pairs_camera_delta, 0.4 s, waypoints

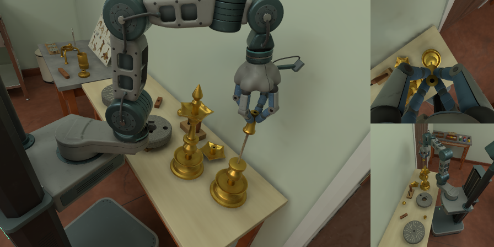R 189 -23 635, 10 80 59, -70 48 -53, 14, tips 0 -17 155, 16 0 156, 0 16 156, -16 0 156. Base. Camera 698, 10 -79 -61

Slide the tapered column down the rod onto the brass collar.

position x=-8 y=+63 z=+49 grip=-14 thumb thumb_x=+0 thumb_y=+9 thumb_z=-4 index index_x=-19 index_y=+2 index_z=-11 middle middle_x=-2 middle_y=-20 middle_z=-12 ring ring_x=+21 ring_y=+2 ring_z=-13 | base forward=+0 left=+0 turn_left=+0.0
